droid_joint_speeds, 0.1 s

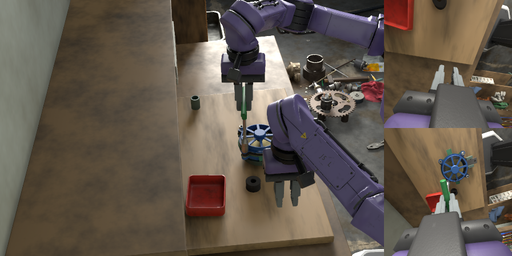R joints 104 17 106 81 -22 -144 -140, 489 -26 215, 0 1 -100, -100 8 0, 11. L joints 112 59 87 120 -31 -121 16, 415 201 131, 0 0 -100, -100 -5 0, 21. Torso joints 607. Base. Camera 538 1027 982, 6 -78 -62, -100 -2 -7

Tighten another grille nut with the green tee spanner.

[0.40, 0.06, -0.51, 0.00, 0.02, 0.57, 1.63, 1.00, 0.01, -0.01, 0.00, -0.01, 0.01, -0.01, 0.00, 0.78, -0.004, 0.000, 0.000, 0.00]
